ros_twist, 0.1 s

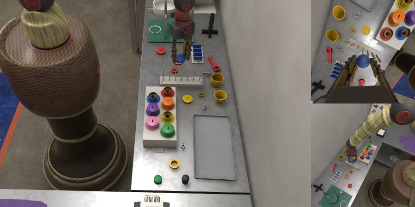R 567 38 165, 1 0 -100, -89 -46 -1, 45. Camera 474 -974 1093, -1 62 -78, 100 1 0

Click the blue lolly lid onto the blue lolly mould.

twist: {linear: {x: -0.135, y: -0.191, z: 0.008}, angular: {x: -0.03, y: 0.01, z: -0.09}}
gripper: {position: 0.037}
